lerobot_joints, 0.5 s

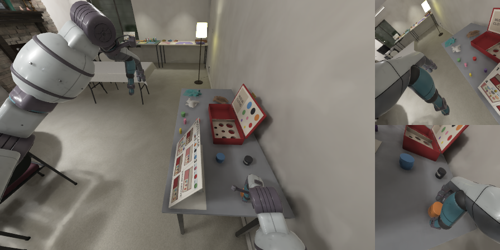R joints -11 12 1 136 -10 -84 36, 406 -295 41, 0 0 -100, 86 -51 0, 62, tips 22 17 153, 30 99 155, 6 99 154. L joints 77 49 -38 111 56 -101 42, 687 266 496, 0 0 -100, -100 0 0, 119, tips 21 13 152, 30 -130 154, 6 -130 154. Torso joints 554. Base. Head 3 41. Camera 132 4 741, 75 3 -66, 5 -100 0
{"right_j1.pos": -10.8, "right_j2.pos": 11.8, "right_j3.pos": 0.7, "right_j4.pos": 135.8, "right_j5.pos": -10.1, "right_j6.pos": -84.1, "right_j7.pos": 35.6, "right_grip.pos": 52, "right_thumb_x.pos": 21.6, "right_thumb_y.pos": 17.1, "right_thumb_z.pos": 153.1, "right_index_x.pos": 29.6, "right_index_y.pos": 99.1, "right_index_z.pos": 154.6, "right_middle_x.pos": 6.0, "right_middle_y.pos": 99.2, "right_middle_z.pos": 154.3, "left_j1.pos": 76.7, "left_j2.pos": 48.6, "left_j3.pos": -38.4, "left_j4.pos": 111.2, "left_j5.pos": 56.3, "left_j6.pos": -100.8, "left_j7.pos": 41.8, "left_grip.pos": 100, "left_thumb_x.pos": 21.4, "left_thumb_y.pos": 13.5, "left_thumb_z.pos": 151.9, "left_index_x.pos": 30.0, "left_index_y.pos": -129.6, "left_index_z.pos": 153.6, "left_middle_x.pos": 5.8, "left_middle_y.pos": -130.1, "left_middle_z.pos": 154.5, "t1.pos": 553.7, "forward.pos": 0.0, "left.pos": 0.0, "turn_left.pos": 0.0, "pan.pos": 2.6, "tilt.pos": 41.5}

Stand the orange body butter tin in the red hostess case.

{"right_j1.pos": -10.8, "right_j2.pos": 11.8, "right_j3.pos": 0.7, "right_j4.pos": 135.7, "right_j5.pos": -10.2, "right_j6.pos": -84.0, "right_j7.pos": 35.7, "right_grip.pos": 42, "right_thumb_x.pos": 21.7, "right_thumb_y.pos": 23.0, "right_thumb_z.pos": 153.1, "right_index_x.pos": 29.6, "right_index_y.pos": 92.7, "right_index_z.pos": 154.6, "right_middle_x.pos": 6.0, "right_middle_y.pos": 93.0, "right_middle_z.pos": 154.3, "left_j1.pos": 76.7, "left_j2.pos": 48.6, "left_j3.pos": -38.4, "left_j4.pos": 111.2, "left_j5.pos": 56.3, "left_j6.pos": -100.8, "left_j7.pos": 41.8, "left_grip.pos": 100, "left_thumb_x.pos": 21.3, "left_thumb_y.pos": 13.5, "left_thumb_z.pos": 151.9, "left_index_x.pos": 30.0, "left_index_y.pos": -129.6, "left_index_z.pos": 153.6, "left_middle_x.pos": 5.8, "left_middle_y.pos": -130.1, "left_middle_z.pos": 154.5, "t1.pos": 553.7, "forward.pos": 0.0, "left.pos": 0.0, "turn_left.pos": 0.0, "pan.pos": 2.6, "tilt.pos": 41.5}
